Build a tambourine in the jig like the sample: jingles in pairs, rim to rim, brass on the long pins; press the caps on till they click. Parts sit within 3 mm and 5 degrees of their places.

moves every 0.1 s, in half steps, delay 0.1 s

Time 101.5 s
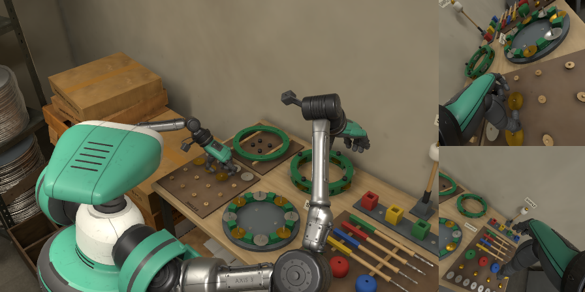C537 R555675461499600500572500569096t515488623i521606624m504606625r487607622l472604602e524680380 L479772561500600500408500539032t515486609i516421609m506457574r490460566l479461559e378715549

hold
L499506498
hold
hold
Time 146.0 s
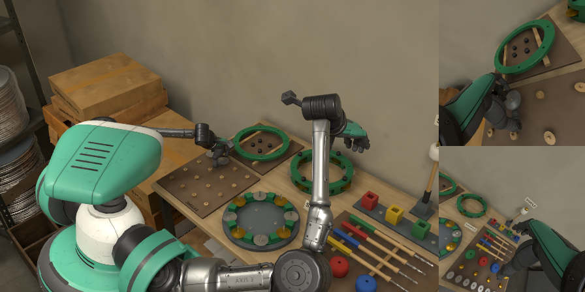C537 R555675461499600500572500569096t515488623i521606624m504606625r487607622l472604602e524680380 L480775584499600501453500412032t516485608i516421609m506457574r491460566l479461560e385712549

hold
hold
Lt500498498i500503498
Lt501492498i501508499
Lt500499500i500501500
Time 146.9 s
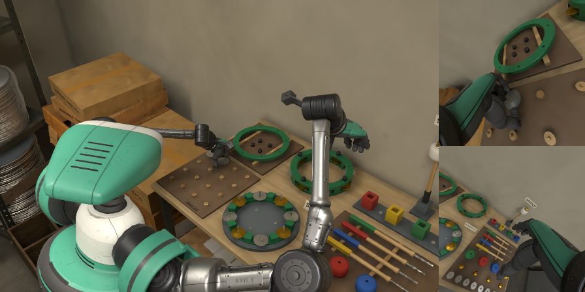C537 R555675461499600500572500569096t515488623i521606624m504606625r487607622l472604602e524680380 L480776584499600501453500412024t516481606i516426607m506457573r490460565l479461558e385712549

Lt500500501
Lt500499500i500502500m500500499r500500499l501500500
Lm500500497r500500497l500499498
Lt500498499
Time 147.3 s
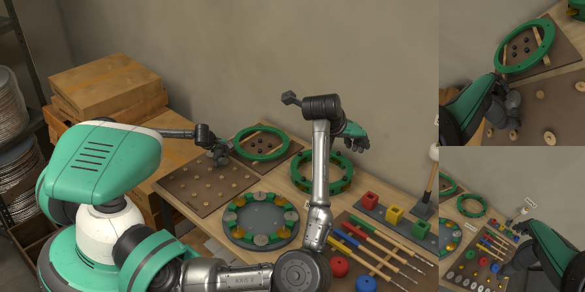C537 R555675461499600500572500569096t515488623i521606624m504606625r487607622l472604602e524680380 L480776584499600501453500412024t516481607i517427608m506457573r490460565l479461559e385712549

Lm500500497r500500497l500500498
Lr500499498l500500498
Lm500499498r500499498
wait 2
L500498500
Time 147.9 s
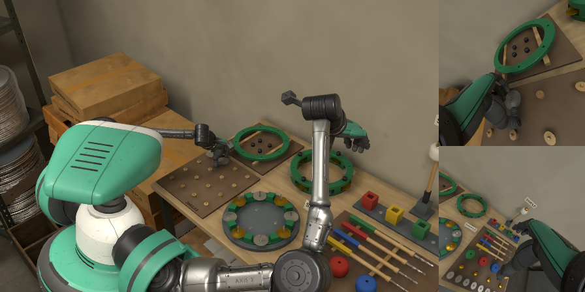C537 R555675461499600500572500569096t515488623i521606624m504606625r487607622l472604602e524680380 L480776584499600501453501412023t516480606i516427608m506456569r490459561l478460556e385712549

L500494500
L500484500
L502470496
L506450482
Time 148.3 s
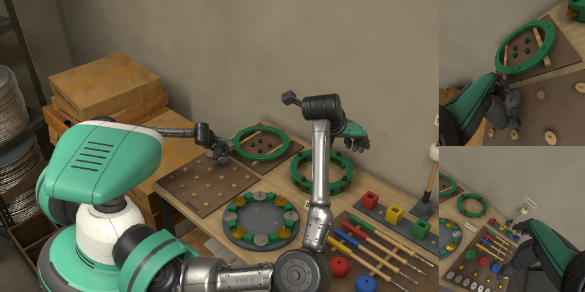C537 R555675461499600500573501569096t515488623i521606624m504606625r487607622l472604602e524680380 L480774584499600501453500412023t516480606i516427608m506456569r490459561l478460555e385712549

L511438464
L519448436e508478501
L527468411e520484499
L531484397e530492498
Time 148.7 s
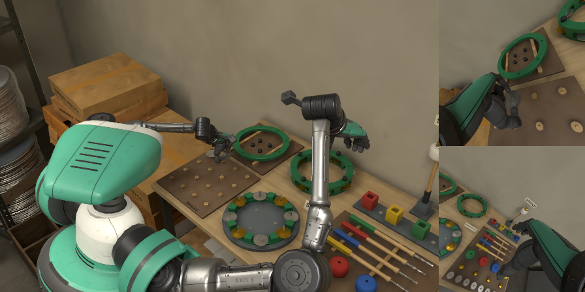C537 R555675461499600500572500569096t515488623i521606624m504606625r487607622l472604602e524680380 L482764577500600501453501412023t516480606i516427608m506456569r490459561l478460555e385708550

L531494395497498500500e536500496
L531500395i501503499l501500499e544502494
L532498396e548502491
L530500396e553504489
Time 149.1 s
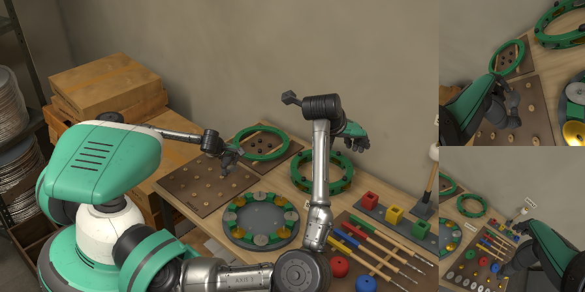C537 R555675461499600500573500569096t515488623i521606624m504606625r487607622l472604602e524680379 L489762553500600500454500411023t516480606i517427608m506456569r490459561l479460555e392707549

L530500396e558504485
L531500395e563504481
L531500395e566504475
L530500393e568504471
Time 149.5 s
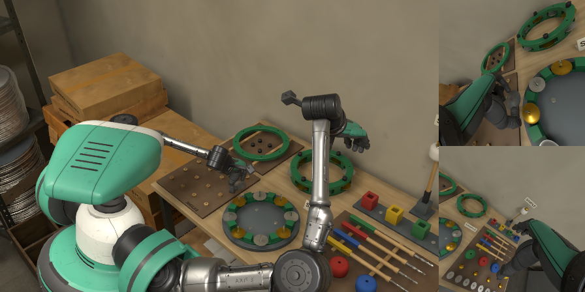C537 R555675461499600500572501569096t515488623i521606624m504606625r487607622l472604602e524680380 L495763531500600500454500411023t516480606i517427608m506456569r490459561l479460555e404708546

L528498394
L530500396
L531500395
L531502395e569506449
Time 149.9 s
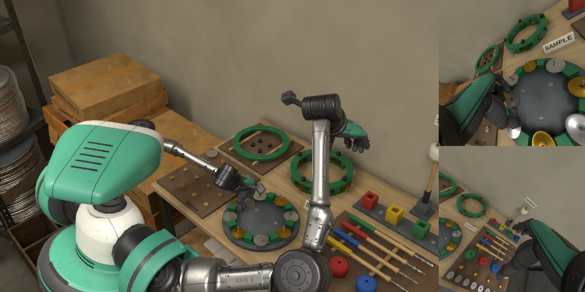C537 R555675461499600500573501569096t515488623i521606624m504606625r487607622l472604602e524680380 L500762512499600501454500411023t516480606i517427608m506456569r490459561l479460555e418710539

L530502396e567502443
L528506403e561506442
L523514412e553512445
L515520437
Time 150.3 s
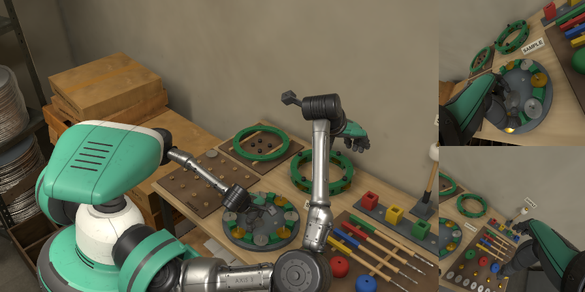C537 R555675461499600500573500569096t515488623i521606624m504606625r487607622l472604602e524680379 L507764489499600501454500411023t516480606i517427608m506456569r490459561l479460555e433711527

L511520464
L505514485
hold
hold
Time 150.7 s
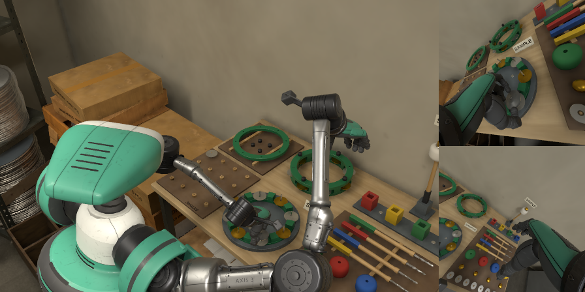C537 R555675461499600500572500569096t515488623i521606624m504606625r487607622l472604602e524680380 L509767482499600501454500411023t516480606i517427608m506456569r490459561l479460555e438713520

L498500501
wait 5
L498502501505500503500
L500504503511500507500
L501510502510500505500
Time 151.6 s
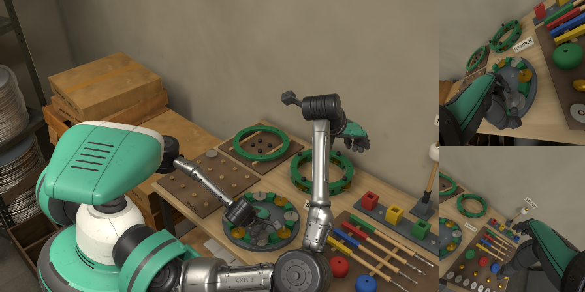C537 R555675461499600500573500569096t515488623i521606624m504606625r487607622l472604602e524680380 L509767482499600501454500411023t516480606i517427608m506456569r490459561l479460555e438713520

L500516500505500503500
L497524500
L498524501
L500516500e496516498
